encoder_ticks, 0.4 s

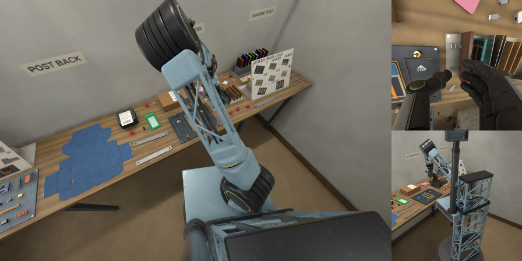R joints -40 43 -50 107 30 41 47, 716 -29 116, 8 -23 -97, 34 -91 24, 21, tips 0 -23 176, 30 21 178, 0 21 178, -30 21 178. Torso joints 488. Base. Camera 8 194 804, 52 -7 -85, -14 -99 0
1593,2541,1474,3269,2388,2510,2582,21,0,-23,176,30,21,178,0,21,178,-30,21,178,488,0,0,2048

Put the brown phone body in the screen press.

1657,2551,1494,3225,2403,2532,2541,15,0,-20,175,30,19,178,0,18,177,-30,19,178,489,0,0,2048
